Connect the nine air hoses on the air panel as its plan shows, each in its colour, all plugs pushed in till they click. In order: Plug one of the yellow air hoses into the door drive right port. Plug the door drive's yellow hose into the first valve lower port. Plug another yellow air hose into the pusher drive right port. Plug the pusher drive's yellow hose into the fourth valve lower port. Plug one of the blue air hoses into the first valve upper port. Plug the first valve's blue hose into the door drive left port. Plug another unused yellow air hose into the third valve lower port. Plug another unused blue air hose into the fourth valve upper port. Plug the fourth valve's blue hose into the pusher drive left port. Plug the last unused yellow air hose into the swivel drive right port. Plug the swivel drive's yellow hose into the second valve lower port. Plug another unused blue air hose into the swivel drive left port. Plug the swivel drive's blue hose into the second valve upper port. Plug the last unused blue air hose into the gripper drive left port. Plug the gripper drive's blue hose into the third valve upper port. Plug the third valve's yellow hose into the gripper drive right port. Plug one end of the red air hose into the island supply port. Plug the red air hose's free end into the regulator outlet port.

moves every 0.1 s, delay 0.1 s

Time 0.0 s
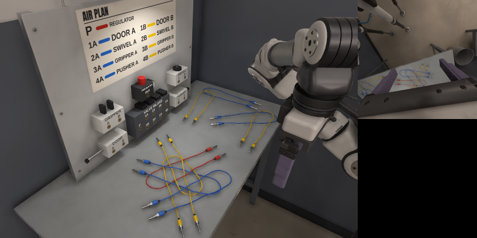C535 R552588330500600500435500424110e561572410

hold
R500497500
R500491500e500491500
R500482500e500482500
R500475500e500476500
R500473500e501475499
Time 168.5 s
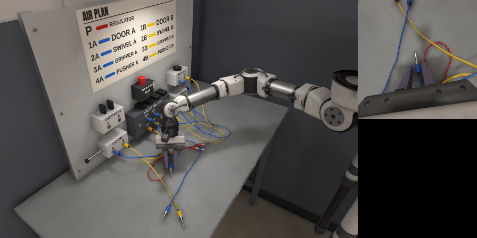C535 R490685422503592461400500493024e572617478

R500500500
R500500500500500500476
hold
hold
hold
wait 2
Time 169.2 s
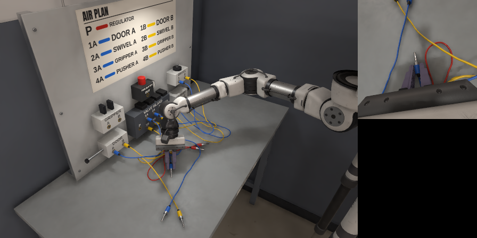C535 R490685421503592461400500493013e572617478

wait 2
R500496500500501500500
R500490500500503500500
R498481500499509500500
R497475500498515500500
R496470499497523501500
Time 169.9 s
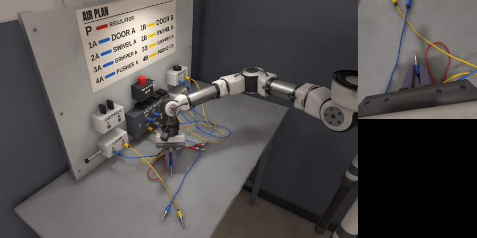C535 R490678421498591460400500505013e574614480

R494467499496529501500
R492466499495532501500
R491467499495533502500
R488470499496534502500
R484473499496535503500
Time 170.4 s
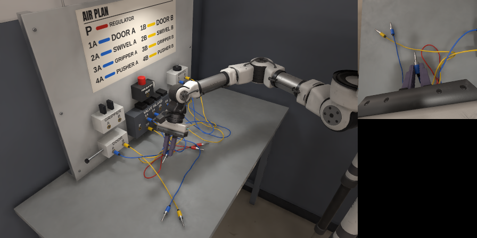C535 R486663421475588460415500552013e583603485

R478477498496535503500
R474480498497534504500
R470483497498534504500e483476488
R469484497498535504500
R469484497498535504500
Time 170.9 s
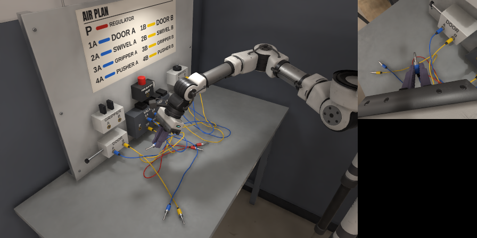C535 R473652420450584479460500592013e577590481

R469484498499535505500
R470484498500535505500
R471484499501535505500
R471486500502534504500
R472487501502532504500
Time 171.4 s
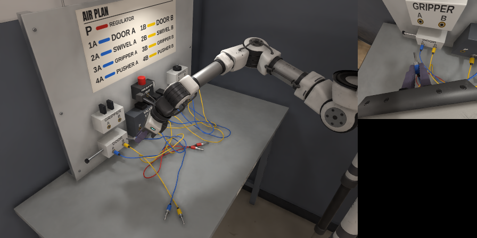C535 R458644419440579512520500598013e561583466

R474491503502526503500
R478495506501520502500
R484500507501512502500
R489502506501506501500
hold
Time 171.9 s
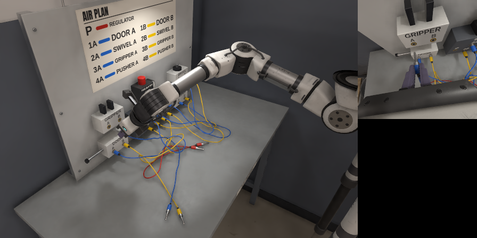C535 R447640420445576535554500584013e551584454

hold
hold
R500500500
hold
hold
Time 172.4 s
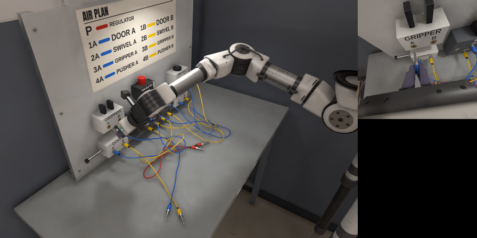C535 R446641421445576536554500584013e550584454

hold
hold
hold
hold
hold
